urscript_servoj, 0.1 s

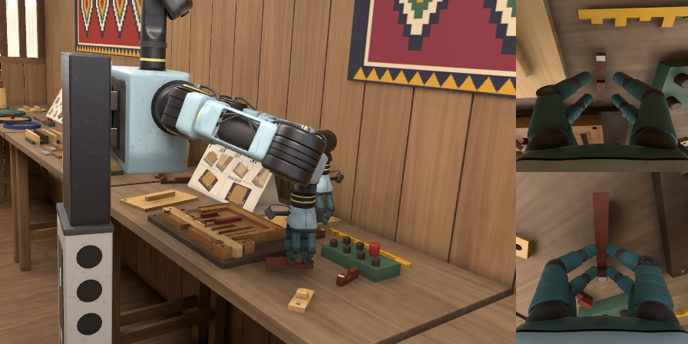R joints 72 69 -96 126 -110 75 165, 360 -243 837, 1 0 -100, 26 97 0, 9, tips 18 -13 129, 19 12 130, -19 13 130, -19 -13 130. L joints 78 -2 -91 56 -100 83 -23, 521 -44 864, 0 0 -100, 14 -99 0, 29, tips 19 23 131, 19 -23 131, -19 -22 131, -19 22 131. Torso joints 698. Base. Camera -260 -1290 1313, 42 88 -22, 91 -42 6
servoj([1.2511, 1.2049, -1.6788, 2.2057, -1.9207, 1.3118, 2.8857]) # right
rq_move(235) # right
set_thumb([0.018, -0.013, 0.129]) # right
set_index([0.019, 0.012, 0.130]) # right
set_middle([-0.019, 0.013, 0.130]) # right
set_ring([-0.019, -0.013, 0.130]) # right
servoj([1.3624, -0.0329, -1.5913, 0.9743, -1.7376, 1.4399, -0.4055]) # left
rq_move(189) # left
set_thumb([0.019, 0.023, 0.131]) # left
set_index([0.019, -0.023, 0.131]) # left
set_middle([-0.019, -0.022, 0.131]) # left
set_ring([-0.019, 0.022, 0.131]) # left
set_torso([0.698])
set_base([0.000, 0.000, 0.0000])

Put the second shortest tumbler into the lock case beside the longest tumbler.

servoj([1.3121, 1.1999, -1.6435, 2.2718, -1.8556, 1.3960, 2.6459]) # right
rq_move(254) # right
set_thumb([0.018, 0.013, 0.113]) # right
set_index([0.019, -0.026, 0.100]) # right
set_middle([-0.019, -0.026, 0.100]) # right
set_ring([-0.019, 0.026, 0.100]) # right
rq_move(188) # left
set_base([0.000, 0.000, -0.0003])
